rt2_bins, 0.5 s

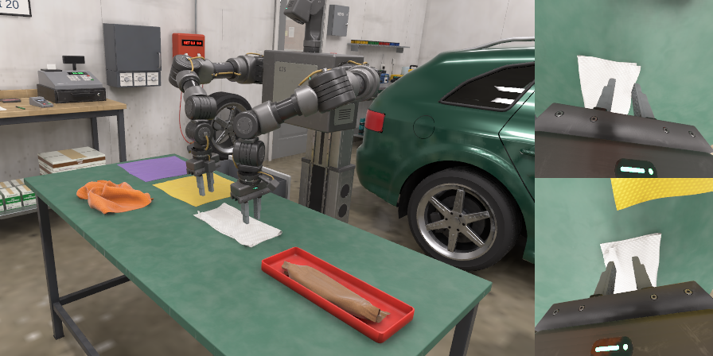R 501 -35 890, -12 3 -99, -99 -10 11, 30. L 526 231 889, -13 -5 -99, 99 -8 -13, 30. Base. Camera 1292 1080 1389, -66 -68 -31, -73 68 5

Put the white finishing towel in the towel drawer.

0 95 141 128 123 118 198 186 139 111 128 120 126 59 186 128 128 128
